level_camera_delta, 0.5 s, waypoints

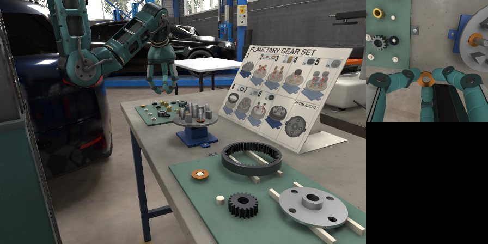R -75 181 883, 0 100 1, -7 1 -100, 20, tips 0 -19 152, 15 9 152, -16 9 152. Base. Camera 318, -2 32 95, 100 5 0

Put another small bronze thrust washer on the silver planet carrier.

R552510397499505499485t500512495i489493494m511491494 B500500500
